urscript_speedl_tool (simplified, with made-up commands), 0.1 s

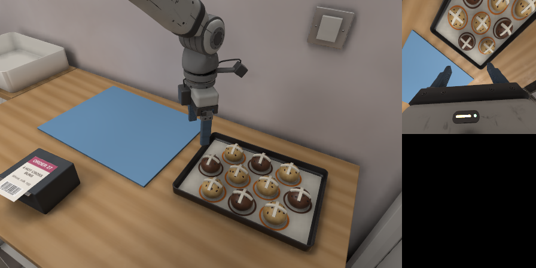R 8 400 520, 0 100 0, 30 0 -95, 86. Base. Camera 558, 2 63 78, 100 -4 0

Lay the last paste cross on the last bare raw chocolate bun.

speedl(in_tool([-0.120, 0.016, 0.004, 0.00, 0.00, 0.00]), a=5)
rq_move(1)
set_base([0.000, 0.000, 0.00])
